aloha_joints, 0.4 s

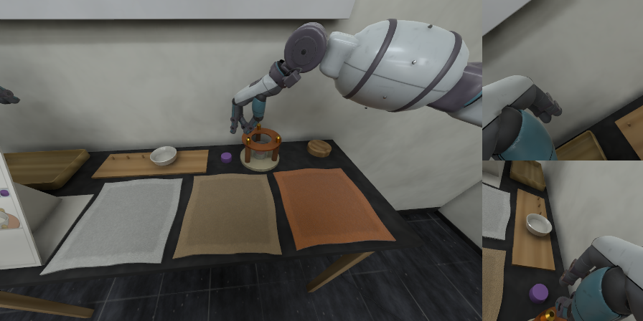R joints 129 50 -81 112 93 -63 3, 704 -70 142, 1 0 -100, 49 87 0, 0, tips 24 65 148, 29 110 158, 7 61 152. L joints 79 69 0 105 71 -101 15, 659 557 259, 0 0 -100, -100 0 0, 119, tips 21 13 152, 30 -130 154, 6 -130 154. Torso joints 279. Base. Head -5 42. Camera 262 -7 414, 74 -6 -67, -9 -100 0
[1.386, 1.196, -0.004, 1.841, 1.235, -1.769, 0.258, 1.00, 0.021, 0.013, 0.152, 0.030, -0.130, 0.154, 0.006, -0.130, 0.154, 2.245, 0.866, -1.408, 1.958, 1.630, -1.092, 0.052, 0.00, 0.024, 0.065, 0.148, 0.029, 0.110, 0.158, 0.007, 0.061, 0.152, 0.279, 0.000, 0.000, 0.000, -0.087, 0.733]

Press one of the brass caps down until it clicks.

[1.386, 1.196, -0.004, 1.841, 1.235, -1.769, 0.258, 1.00, 0.021, 0.013, 0.152, 0.030, -0.130, 0.154, 0.006, -0.130, 0.154, 2.245, 0.866, -1.408, 1.958, 1.630, -1.092, 0.052, 0.16, 0.022, 0.052, 0.152, 0.030, 0.125, 0.155, 0.006, 0.063, 0.154, 0.279, 0.000, 0.000, 0.000, -0.087, 0.733]
